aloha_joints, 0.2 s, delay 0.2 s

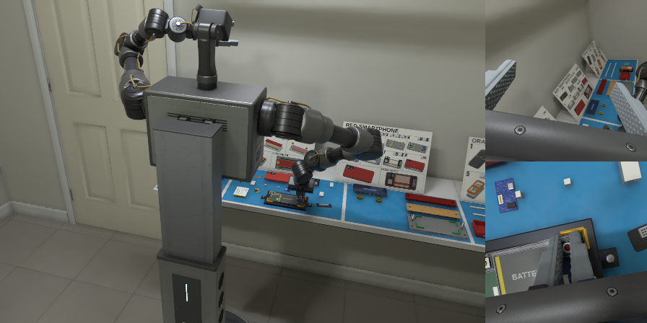R joints 60 49 -111 111 -23 -54 -58, 466 -292 33, 50 1 -86, 2 -100 -1, 10. L joints 104 34 -38 137 -64 -14 -62, 406 28 735, 46 -88 -7, -82 -39 -42, 110. Torso joints 862. Base. Camera -1124 -441 1033, 85 23 -47, 28 -96 3
[1.816, 0.602, -0.667, 2.392, -1.125, -0.241, -1.086, 1.00, 1.050, 0.860, -1.932, 1.936, -0.400, -0.934, -1.013, 0.10, 0.862, 0.000, 0.000, 0.000]

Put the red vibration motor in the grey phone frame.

[1.816, 0.602, -0.667, 2.392, -1.125, -0.241, -1.086, 1.00, 1.057, 0.864, -1.927, 1.944, -0.417, -0.934, -1.002, 0.23, 0.862, 0.000, 0.000, 0.000]
